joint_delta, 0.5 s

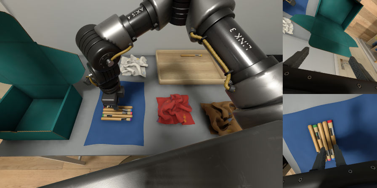R joints 109 -5 -105 109 -68 12 129, 398 27 62, 0 0 -100, 97 -26 0, 22. L joints 168 25 -129 100 -79 41 149, 471 287 466, 40 13 -91, -3 99 13, 110. Torso joints 628. Base. Head -14 55. Camera 120 -17 513, 56 -14 -82, -24 -97 0

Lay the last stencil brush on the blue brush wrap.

R533556516519483537467500 L501503499501500499499500 B500500500
